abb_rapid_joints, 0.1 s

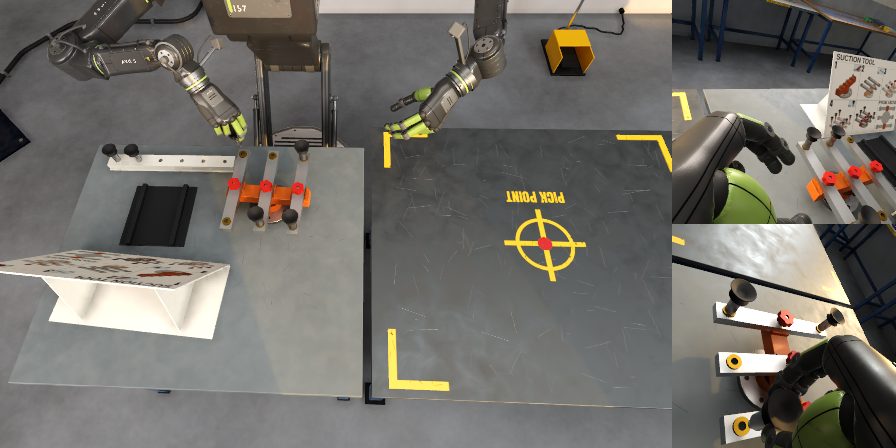R joints 61 47 -70 135 54 -70 32, 357 -60 178, 3 1 -100, 61 79 2, 21, tips 15 28 124, 24 63 125, 7 64 125, -10 42 56, -22 42 51. L joints 67 94 -73 102 151 -51 -8, 406 336 293, -13 -81 -57, -99 16 0, 44, tips 15 -17 124, 24 -76 125, 7 -76 125, -10 -40 66, -21 -39 60. Torso joints 412. Base. Camera 1013 252 965, -45 -4 -89, -4 100 -3
T_ROB_R: MoveAbsJ [60.7,46.8,-69.6,135.1,54.1,-69.8,32.0], vmax, fine, tool0;
T_ROB_R: g_MoveTo 20.6;
T_ROB_R: Set_thumb [15.3,28.4,123.5];
T_ROB_R: Set_index [24.2,63.4,125.2];
T_ROB_R: Set_middle [6.6,64.4,124.8];
T_ROB_R: Set_ring [-10.3,42.0,56.3];
T_ROB_R: Set_little [-21.8,41.6,51.0];
T_ROB_L: MoveAbsJ [67.0,94.3,-73.4,101.7,150.5,-50.9,-8.4], vmax, fine, tool0;
T_ROB_L: g_MoveTo 44.3;
T_ROB_L: Set_thumb [15.1,-17.0,124.1];
T_ROB_L: Set_index [23.6,-76.2,125.5];
T_ROB_L: Set_middle [6.6,-76.5,125.2];
T_ROB_L: Set_ring [-10.0,-40.0,66.2];
T_ROB_L: Set_little [-21.4,-38.8,59.9];
Set_torso [411.8];
Set_base [0.0,0.0,0.0];

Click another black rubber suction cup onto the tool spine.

T_ROB_R: MoveAbsJ [63.6,36.4,-72.5,130.9,52.4,-72.3,33.3], vmax, fine, tool0;
T_ROB_R: g_MoveTo 5.8;
T_ROB_R: Set_thumb [17.2,44.7,118.7];
T_ROB_R: Set_index [22.8,53.5,122.3];
T_ROB_R: Set_middle [6.2,56.5,121.9];
T_ROB_R: Set_ring [-10.6,41.8,56.4];
T_ROB_R: Set_little [-21.4,41.6,50.9];
T_ROB_L: MoveAbsJ [66.9,94.3,-73.5,101.7,150.6,-50.8,-8.6], vmax, fine, tool0;
T_ROB_L: g_MoveTo 44.1;
T_ROB_L: Set_thumb [15.3,-17.8,124.1];
T_ROB_L: Set_index [23.5,-76.0,125.5];
T_ROB_L: Set_middle [6.6,-76.6,125.2];
T_ROB_L: Set_ring [-10.1,-39.9,65.7];
T_ROB_L: Set_little [-21.1,-38.8,60.0];
